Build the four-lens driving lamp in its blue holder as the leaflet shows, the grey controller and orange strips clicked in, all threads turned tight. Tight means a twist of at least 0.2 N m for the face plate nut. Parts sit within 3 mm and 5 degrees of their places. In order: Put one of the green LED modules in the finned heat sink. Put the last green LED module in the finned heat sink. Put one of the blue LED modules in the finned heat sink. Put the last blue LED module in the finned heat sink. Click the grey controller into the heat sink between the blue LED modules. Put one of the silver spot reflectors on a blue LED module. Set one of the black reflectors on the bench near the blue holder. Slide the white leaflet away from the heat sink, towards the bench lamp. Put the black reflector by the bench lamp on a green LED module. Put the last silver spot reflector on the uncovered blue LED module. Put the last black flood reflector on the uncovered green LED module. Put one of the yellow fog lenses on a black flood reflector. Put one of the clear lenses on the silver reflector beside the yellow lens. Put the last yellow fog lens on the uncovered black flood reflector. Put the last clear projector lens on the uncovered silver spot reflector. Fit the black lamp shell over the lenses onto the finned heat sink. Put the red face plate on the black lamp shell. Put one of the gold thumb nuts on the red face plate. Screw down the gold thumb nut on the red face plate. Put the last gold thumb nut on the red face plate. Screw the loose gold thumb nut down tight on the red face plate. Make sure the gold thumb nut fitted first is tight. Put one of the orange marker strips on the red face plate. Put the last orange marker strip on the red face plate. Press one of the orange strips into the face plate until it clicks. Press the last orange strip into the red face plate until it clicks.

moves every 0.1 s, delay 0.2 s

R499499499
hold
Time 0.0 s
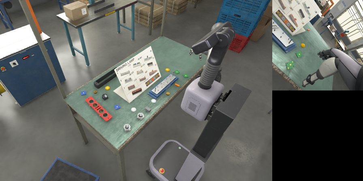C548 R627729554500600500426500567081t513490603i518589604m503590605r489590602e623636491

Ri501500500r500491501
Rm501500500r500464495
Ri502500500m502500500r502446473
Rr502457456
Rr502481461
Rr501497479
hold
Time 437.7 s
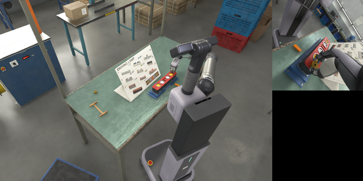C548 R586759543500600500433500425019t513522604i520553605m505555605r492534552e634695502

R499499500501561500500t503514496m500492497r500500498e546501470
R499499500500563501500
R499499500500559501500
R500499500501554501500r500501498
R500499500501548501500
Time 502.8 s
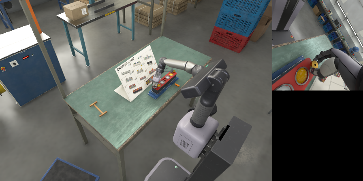C548 R542758496495600501449498414019t512522604i520554605m505554605r491536547e605696468

R500500499500542500500t500512497e542501492
R500500499500555500500t501513497
R500500499500560500500t502514496i499493498m499493497
R500500499500560500500t502515496i499492498m499492497
R499500500500556501500m499491497
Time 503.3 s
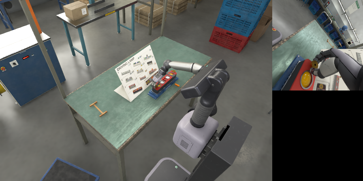C548 R543759496497600504413499450020t511522604i520554605m506555606r491536547e616696466

R499500499500551501500e525503489
R499500499501546501500
R499500499500542501500
R499500500500541500500
R500500500500542501500t503514497
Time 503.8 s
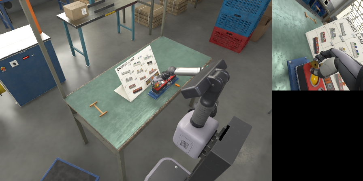C548 R542759496500600505403499526019t511523604i520554605m505555606r491536547e630696460

R500500500501546500500
R500500500501551500500
R500500500500557500500e464484512
R500500501500562500500
R500500500501565500500
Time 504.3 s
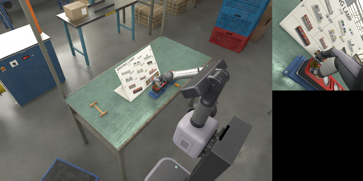C548 R542759496503600504441499580019t512523604i520554605m505555606r491536547e627693461

R500500500501565500500t501511497i499494498m500494498
R500500499501558500500t500505499i499498499m500498499
R500500499501545500500t499500500i500501500m500501500
R500500499501518500500t500499500i500503500m500503500e484500501
R500499499500490500500t500498500i500504500m500504500
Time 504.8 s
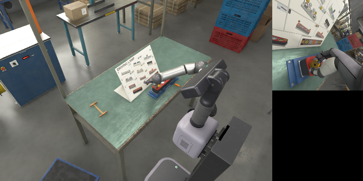C548 R543759496505600500528499596021t513521605i520555605m505554606r491536547e605685466

R500499499500464501500t501497500i500504500m500504500
R500498499500446501500t501495500i500505501m500506500r500499503e551511495
R500499498500437501500t500495500r500498505
R499499497500434501500t500498499i500503500r500498506
R499499497500437501500r500499505
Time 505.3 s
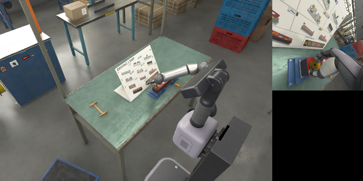C548 R543759497504600501496499600032t513517605i520561605m505561606r491535549e610686465

R499499498500441501500t500501500
R499499498499447501500r500500502
R499499499499453501500
R499499500499457501500
R499499500500459501500
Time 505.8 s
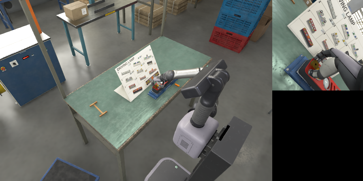C548 R543759496502600502420500560034t513516605i520563605m505563606r491534555e629694461

R499498500500457501500
R499498499500454500500
R500499499499448500500
R499499499499442500500t500504500i500497500m500496500
R499499498499437500500t500505500i500495500m500494500e454503516
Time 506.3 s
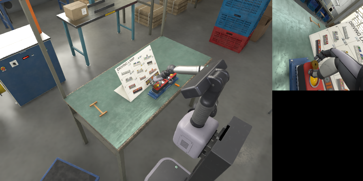C548 R543759496500600502400500500034t513516605i520563605m505563606r491534555e628695461

R498498498499435501500t500505500
R498499498499442500500t500505500i500495500m500494500
R499499498499453500500t500505500i500495500m500494500
R500499498499470500500t499500500i500495500m501499499
Ri499495500
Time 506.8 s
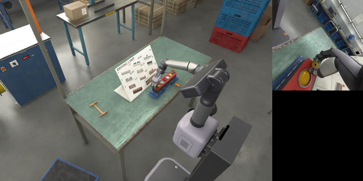C548 R542759496499600500437500422023t513521605i520557605m505556606r491534555e609696467

Rt499505499i499499500m500497499
R500499499t500512497i499498499m500493498r500500499
Rt501515496i499496498m500492498r500500497
R499499499501501499500
R500499499501511499500t500513497m499493498
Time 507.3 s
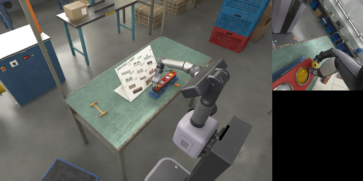C548 R543759496499600499453499412021t513521605i520554605m506555605r491534555e601696468

R500499499501524500500r500500498
R500499499500542500500r500500498
R500499499500556500500
R500499499500563500500m500492497r500500498e556500486
R500499499500564501500t501514496i499494498m500491496r500501498
